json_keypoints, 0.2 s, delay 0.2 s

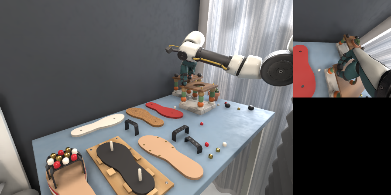R 527 -351 147, 0 0 -100, 49 -87 0, 21, tips 15 27 125, 24 63 126, 6 63 126, -10 40 66, -22 39 59. Base. Camera 234 409 346, 55 -77 -33, -82 -57 -4
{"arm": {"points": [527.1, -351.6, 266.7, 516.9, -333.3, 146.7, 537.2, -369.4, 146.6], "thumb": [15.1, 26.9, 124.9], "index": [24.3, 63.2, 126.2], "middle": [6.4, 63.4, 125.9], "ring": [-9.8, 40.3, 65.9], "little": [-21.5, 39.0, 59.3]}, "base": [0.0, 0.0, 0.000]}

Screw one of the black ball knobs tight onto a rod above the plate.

{"arm": {"points": [526.9, -350.8, 266.0, 521.0, -340.3, 146.0, 532.4, -360.5, 145.9], "thumb": [18.1, 57.5, 112.8], "index": [21.2, 47.5, 120.0], "middle": [5.4, 49.0, 118.5], "ring": [-9.8, 40.3, 61.8], "little": [-20.5, 39.0, 56.3]}}
